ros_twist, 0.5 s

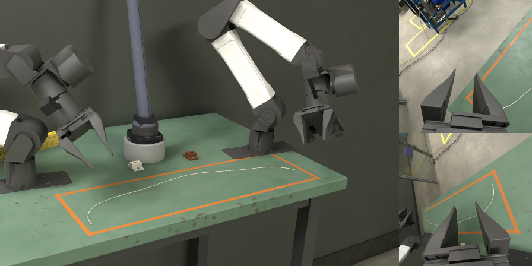R 220 -183 925, 57 43 -70, -3 -84 -54, 42. L 276 284 928, 68 -41 -61, -71 -59 -39, 42. Camera 1107 -465 1305, -83 46 -33, 47 88 6

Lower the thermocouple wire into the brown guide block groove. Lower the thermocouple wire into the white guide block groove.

right_twist: {linear: {x: 0.006, y: 0.009, z: -0.028}, angular: {x: -0.08, y: 0.38, z: -0.30}}
right_gripper: {position: 0.024}
left_twist: {linear: {x: -0.049, y: -0.063, z: 0.005}, angular: {x: 0.54, y: -0.09, z: -0.94}}
left_gripper: {position: 0.024}
